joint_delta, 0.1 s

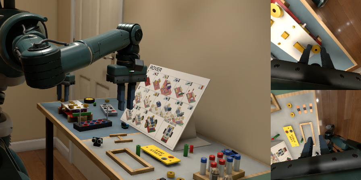R joints 116 102 -103 128 -86 103 -68, 279 -420 220, 0 0 -100, -100 -10 0, 19. L joints 90 77 -112 130 -105 73 90, 316 300 75, 0 0 -100, -56 83 0, 30. Torso joints 408. Base. Camera -180 -1287 471, 48 85 -20, 87 -48 5

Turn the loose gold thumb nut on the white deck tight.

L488501513501498503799500 B500500500
